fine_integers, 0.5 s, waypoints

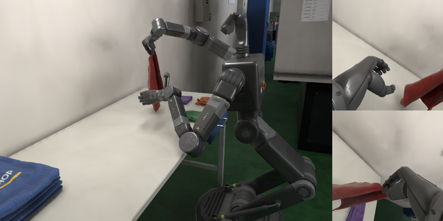R 584 -60 1184, 3 -53 -85, 97 -19 15, 0, tips 16 39 124, 22 51 126, 5 50 125, -13 47 121, -27 49 110. L 516 127 972, 51 -78 -35, -84 -55 0, 46, tips 15 -16 124, 21 -77 125, 4 -78 125, -13 -78 122, -28 -80 109. Base. Camera -205 1444 1405, 40 -85 -33, -91 -41 -3
58392,-5968,118364,20804,16406,-4362,0,1569,3915,12421,2206,5147,12600,493,5029,12501,-1283,4722,12128,-2717,4885,10958,51616,12661,97158,19505,-10555,13510,4579,1493,-1650,12429,2103,-7705,12512,386,-7752,12504,-1298,-7779,12195,-2788,-7953,10939,0,0,0

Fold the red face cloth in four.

57836,-5340,119202,20466,16530,-4707,0,2090,7877,10084,1809,2670,11303,477,3971,11871,-1283,4715,12129,-2708,4881,10959,51558,12493,97154,19671,-10164,13805,4559,1502,-1711,12429,2098,-7647,12508,390,-7673,12501,-1294,-7750,12191,-2785,-7932,10937,-2,-8,1
